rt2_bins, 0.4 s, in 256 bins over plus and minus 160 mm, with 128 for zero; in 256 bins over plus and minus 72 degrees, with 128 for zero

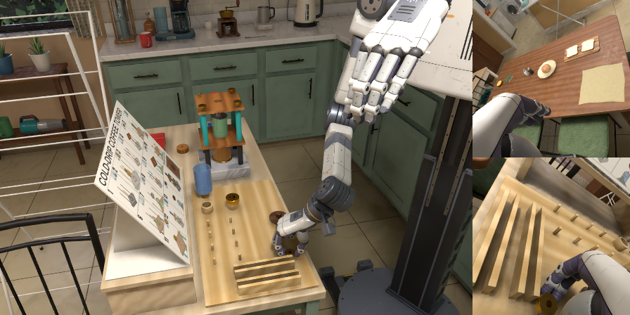R 455 -166 25, -1 1 -100, 64 -77 -1, 20, tips 15 30 124, 24 66 125, 7 64 125, -10 40 64, -21 39 57. L 539 57 562, 0 0 -100, -100 0 0, 96, tips 15 12 123, 21 -106 124, 4 -106 125, -13 -107 122, -28 -104 102. Base. Camera 999 305 773, -53 -67 -52, -76 64 -5

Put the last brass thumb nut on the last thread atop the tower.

0 124 102 180 128 128 128 244 128 128 128 128 126 127 128 127 127 128 128 125 128 129 126 128 128 128 128 128 128 0 128 128 128 128 128 128 128 128 128 128 128 128 128 128 128 128 128 128
